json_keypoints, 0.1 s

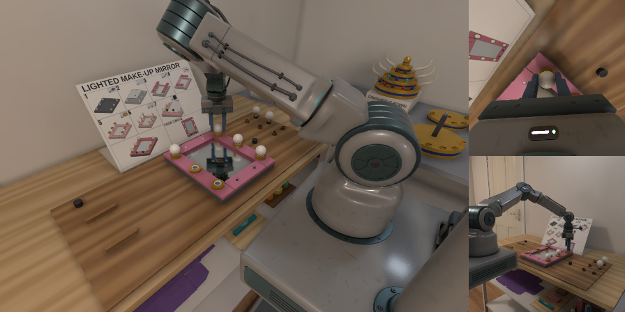R 591 -179 69, 1 0 -100, -71 -70 -1, 33. Base. Camera 19 410 534, 52 -62 -59, -77 -64 0
{"arm": {"points": [589.2, -179.3, 189.5, 609.5, -160.3, 69.7, 571.7, -197.9, 69.3]}, "base": [0.0, 0.0, 0.000]}

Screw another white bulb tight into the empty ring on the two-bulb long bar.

{"arm": {"points": [588.4, -179.7, 189.4, 614.2, -155.7, 69.7, 565.3, -203.4, 69.1]}}
